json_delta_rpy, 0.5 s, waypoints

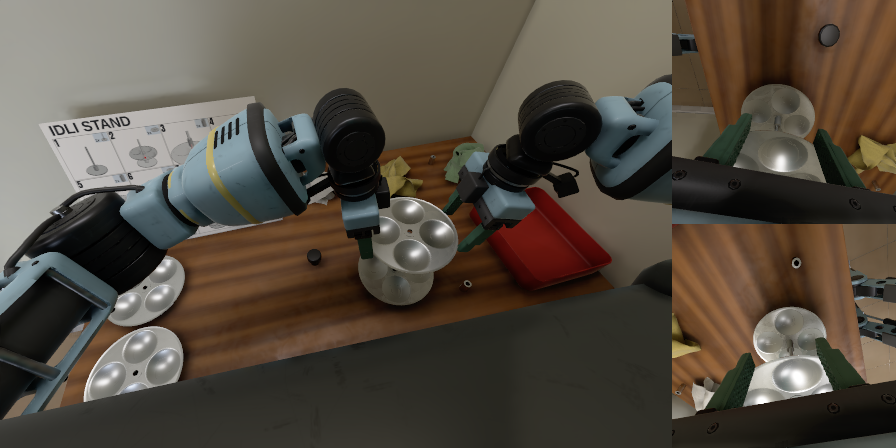R 382 -280 186, 3 18 -98, -99 12 0, 70. L 404 -113 183, -2 -17 -99, 99 -13 0, 71. Base. Camera 155 -14 564, 58 -12 -80, -20 -98 0

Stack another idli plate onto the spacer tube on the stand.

{"right": {"position": {"x": 0.1, "y": 9.2, "z": -7.3}, "rotation": {"roll": 1.5, "pitch": -0.3, "yaw": -0.5}, "grip": 0.63}, "left": {"position": {"x": -2.8, "y": -8.7, "z": -5.7}, "rotation": {"roll": -2.3, "pitch": 0.1, "yaw": -0.4}, "grip": 0.64}, "base": {"forward": 0.3, "left": 0.3, "turn_left": 0.0}}
